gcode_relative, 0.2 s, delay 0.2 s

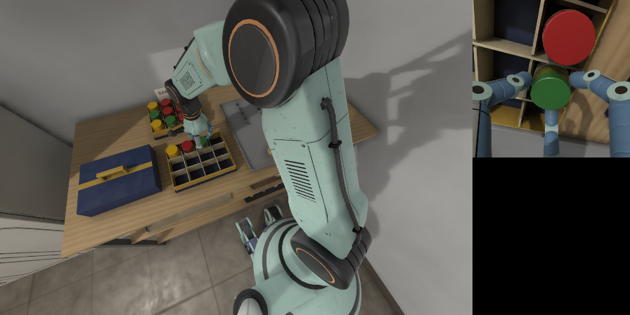R 449 173 883, -2 -1 -100, 96 -27 -1, 48, tips 0 -33 146, 28 16 146, -27 16 146. Base. Camera 36 185 1433, 44 -19 -88, -39 -92 0

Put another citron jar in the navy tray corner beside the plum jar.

G91 G1 X-0.2 Y-0.5 Z7.5 A0.0 B0.0 C0.0 S57.9
